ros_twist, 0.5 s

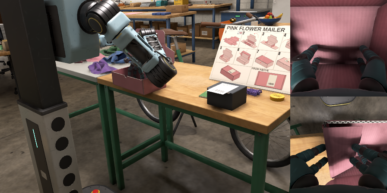R 401 -113 876, 11 11 -99, 10 99 12, 53, tips 19 -33 117, 19 36 118, -19 35 118, -19 -34 118. L 459 34 837, -10 1 -99, 13 99 0, 100, tips 19 58 131, 19 -58 131, -19 -59 131, -19 58 131. Base. Camera -555 -1031 1282, 66 67 -35, 69 -72 -7

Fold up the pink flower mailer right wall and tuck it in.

right_twist: {linear: {x: -0.013, y: -0.015, z: -0.060}, angular: {x: -0.14, y: 0.18, z: -0.01}}
right_gripper: {position: 0.015}
right_thumb: {thumb_x: 0.000, thumb_y: 0.029, thumb_z: -0.021}
right_index: {index_x: 0.000, index_y: -0.040, index_z: -0.024}
right_middle: {middle_x: 0.000, middle_y: -0.038, middle_z: -0.025}
right_ring: {ring_x: 0.000, ring_y: 0.040, ring_z: -0.027}
left_twist: {linear: {x: 0.000, y: -0.001, z: 0.000}, angular: {x: 0.00, y: 0.00, z: 0.00}}
left_gripper: {position: 0.100}
left_thumb: {thumb_x: 0.000, thumb_y: 0.000, thumb_z: 0.000}
left_index: {index_x: 0.000, index_y: 0.000, index_z: 0.000}
left_middle: {middle_x: 0.000, middle_y: 0.000, middle_z: 0.000}
left_ring: {ring_x: 0.000, ring_y: 0.000, ring_z: 0.000}
cmd_vel: {linear: {x: 0.000, y: 0.000}, angular: {z: -0.002}}
